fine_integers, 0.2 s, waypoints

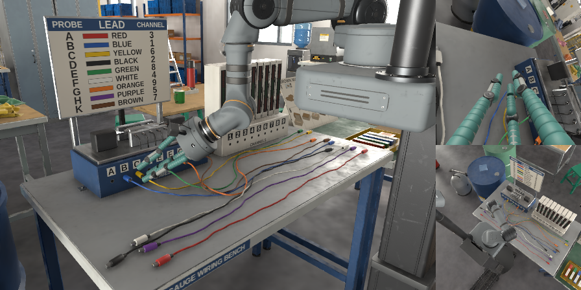R 479 334 111, 62 52 -59, 45 38 81, 27. Base. Camera -257 768 480, 69 -65 -33, -69 -73 0
47870,33386,11094,10484,22698,11516,2685,0,0,0

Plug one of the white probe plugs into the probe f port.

40760,34590,10094,4074,26487,13538,2686,-54,-6,0
